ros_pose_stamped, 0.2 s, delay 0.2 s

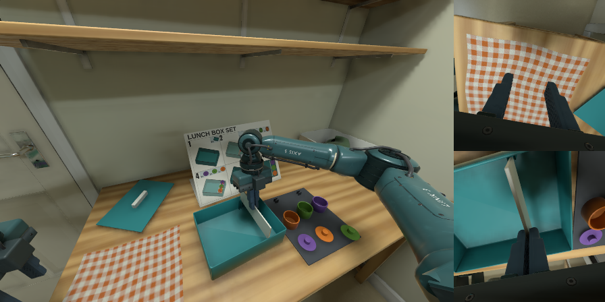R 419 -193 113, -23 -4 -97, 16 -99 0, 3. L 323 300 148, 1 0 -100, 100 5 1, 42. Base. Camera 117 -23 501, 84 -23 -49, -26 -97 0
right_pose: {position: {x: 0.4193, y: -0.1928, z: 0.1128}, orientation: {x: 0.990, y: 0.078, z: -0.115, w: 0.009}}
right_gripper: {position: 0.0027}
left_pose: {position: {x: 0.3225, y: 0.3000, z: 0.1483}, orientation: {x: 0.688, y: 0.726, z: 0.003, w: 0.004}}
left_gripper: {position: 0.0424}
base: {forward: 0.0000, left: 0.0000, turn_left: 0.000}

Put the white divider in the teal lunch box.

right_pose: {position: {x: 0.4191, y: -0.1930, z: 0.1039}, orientation: {x: 0.990, y: 0.080, z: -0.115, w: 0.008}}
right_gripper: {position: 0.0000}
left_pose: {position: {x: 0.3226, y: 0.2999, z: 0.1482}, orientation: {x: 0.688, y: 0.726, z: 0.003, w: 0.004}}
